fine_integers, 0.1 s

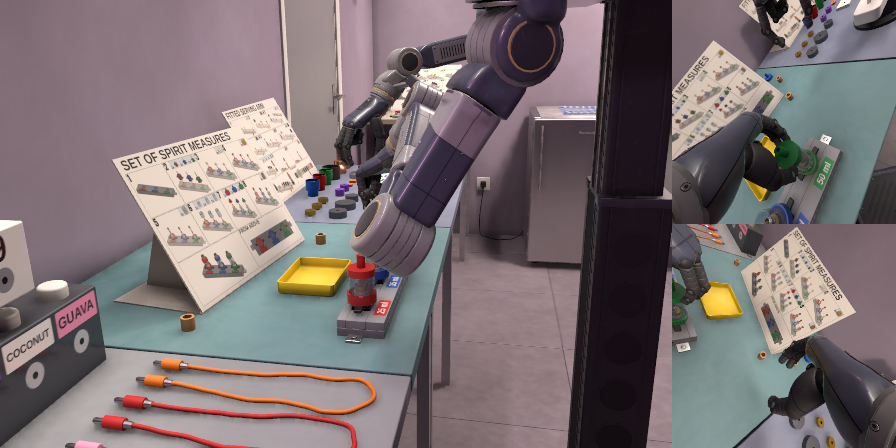R 392 -268 183, 0 0 -100, 82 57 0, 53, tips 15 13 124, 24 80 125, 6 81 125, -10 40 66, -22 39 59. L 301 -34 125, 0 0 -100, -83 56 0, 36, tips 16 -22 124, 23 -73 125, 6 -73 125, -10 -40 62, -21 -39 56. Base. Camera 98 1115 447, 24 -93 -28, -97 -24 -4
39240,-26798,18296,-14587,-27814,-60,5275,1466,1289,12402,2409,8039,12531,610,8089,12534,-993,4019,6612,-2164,3934,5925,30100,-3382,12494,14805,-27703,-73,3619,1552,-2157,12430,2349,-7294,12541,625,-7257,12520,-1001,-4005,6227,-2091,-3916,5622,0,0,0

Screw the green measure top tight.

39259,-26771,18283,-14586,-27816,-44,5295,1452,1222,12406,2417,8093,12527,607,8075,12533,-995,4021,6626,-2096,3886,5931,30090,-3378,12452,10805,-29493,-90,2148,1552,-3457,12130,2280,-6637,12442,627,-6493,12340,-1001,-4005,5927,-2000,-4015,5463,-15,-1,0
